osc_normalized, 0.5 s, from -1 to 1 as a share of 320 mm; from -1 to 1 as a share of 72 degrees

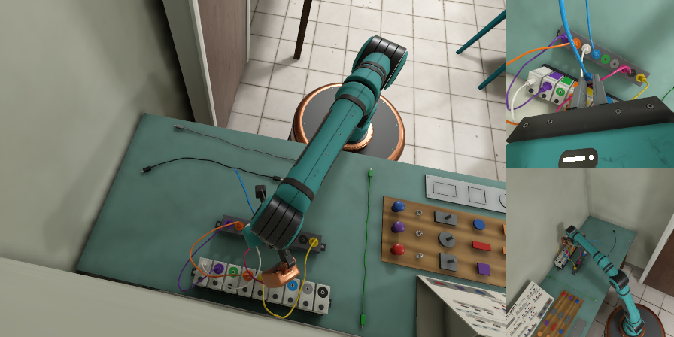R 868 7 196, -7 -15 -99, -89 45 -1, 12. Camera 1043 87 1002, -35 -23 -91, -59 81 2

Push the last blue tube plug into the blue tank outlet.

[0.027, 0.347, 0.107, -0.242, -0.022, 0.618, 1.00]
